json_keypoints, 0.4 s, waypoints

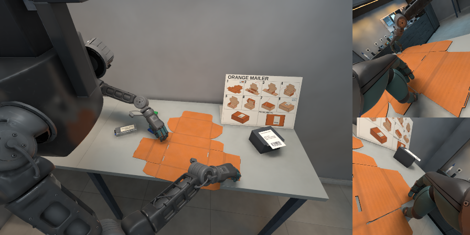R 597 -4 871, 25 12 -96, 86 43 27, 31, tips 18 25 124, 21 70 125, 4 70 125, -12 71 122. L 258 224 872, 20 -17 -96, -70 66 -26, 35, tips 11 -20 124, 21 -70 125, 4 -70 125, -12 -70 122. Base. Camera 412 -437 1607, -6 75 -66, 100 6 -2
{"right": {"points": [567.6, -18.1, 986.5, 575.3, -14.4, 864.1, 619.0, 7.2, 878.0], "thumb": [17.9, 24.5, 124.4], "index": [21.0, 70.2, 125.2], "middle": [4.1, 70.2, 124.8], "ring": [-12.4, 70.7, 121.7]}, "left": {"points": [233.9, 244.7, 987.8, 238.6, 241.7, 864.8, 277.1, 205.7, 879.3], "thumb": [10.6, -20.2, 124.2], "index": [21.0, -70.0, 125.1], "middle": [4.1, -69.5, 125.1], "ring": [-12.4, -70.3, 121.6]}, "base": [0.0, 0.0, 0.000]}

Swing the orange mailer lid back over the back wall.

{"right": {"points": [533.9, -74.8, 981.7, 537.2, -73.6, 858.2, 589.6, -50.9, 874.0], "thumb": [14.0, 15.8, 125.4], "index": [20.9, 70.3, 125.1], "middle": [4.1, 70.3, 124.9], "ring": [-12.5, 71.4, 121.7]}, "left": {"points": [238.4, 234.3, 982.6, 244.7, 228.3, 860.3, 279.9, 194.7, 874.2], "thumb": [18.5, -24.7, 125.1], "index": [20.9, -70.4, 125.1], "middle": [4.1, -69.0, 124.9], "ring": [-12.5, -70.6, 121.7]}, "base": [-0.2, -0.1, 0.000]}
